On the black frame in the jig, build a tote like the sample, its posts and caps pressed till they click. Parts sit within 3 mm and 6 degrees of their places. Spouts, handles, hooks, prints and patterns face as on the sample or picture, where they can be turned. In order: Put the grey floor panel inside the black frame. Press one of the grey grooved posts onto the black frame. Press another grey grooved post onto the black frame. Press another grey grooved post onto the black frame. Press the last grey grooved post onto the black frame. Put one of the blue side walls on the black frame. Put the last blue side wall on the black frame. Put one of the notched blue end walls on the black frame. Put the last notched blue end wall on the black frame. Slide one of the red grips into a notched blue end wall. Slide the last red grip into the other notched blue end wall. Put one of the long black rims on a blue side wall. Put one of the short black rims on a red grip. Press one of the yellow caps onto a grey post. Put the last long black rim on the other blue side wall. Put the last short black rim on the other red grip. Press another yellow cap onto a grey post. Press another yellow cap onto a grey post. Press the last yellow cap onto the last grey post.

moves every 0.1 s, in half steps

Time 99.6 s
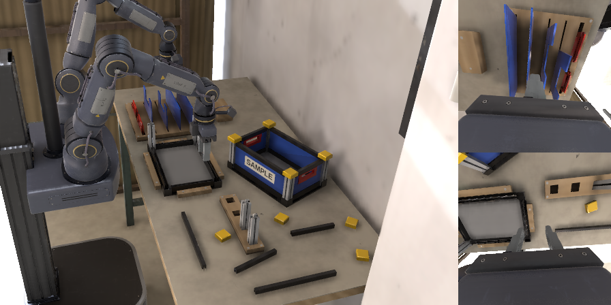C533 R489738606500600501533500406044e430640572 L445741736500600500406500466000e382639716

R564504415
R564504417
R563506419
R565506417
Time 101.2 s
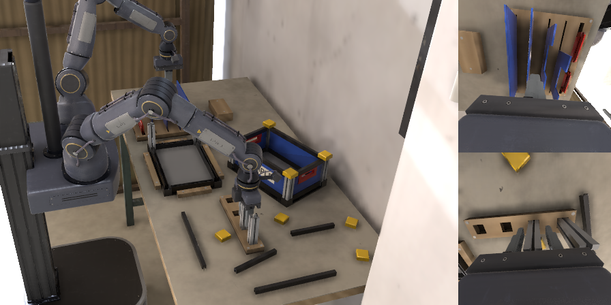C533 R524767562500600500533500406044e459665563 L445741736500600500406500466000e382639716

hold
hold
hold
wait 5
R498496502
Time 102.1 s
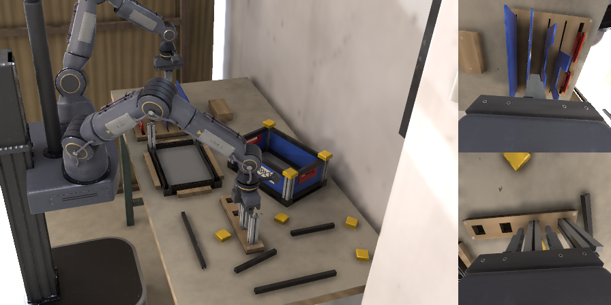C533 R524768562500600500533500406044e459665563 L445740736500600500406500466000e382639716

hold
R498498502
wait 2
R498498500500498500460
R498498500500498500460
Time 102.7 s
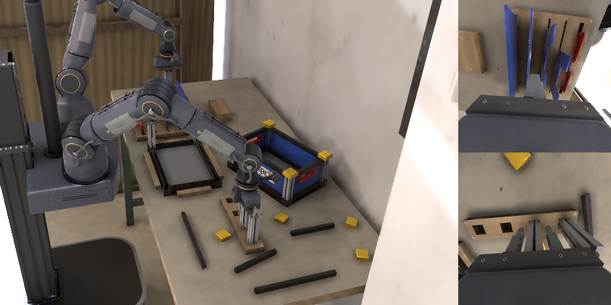C533 R524768562500600500534500406044e459665564 L445740736500600500406500466000e382639716

R498498500500500500460
R498498502500500500460
R498498502500500500472
hold
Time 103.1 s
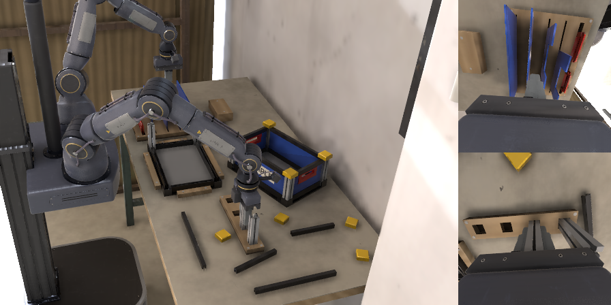C533 R524768562500600500534500406024e459665564 L445740736500600500406500466000e382639716

R498490500
R498478500
R500462502
R497448504
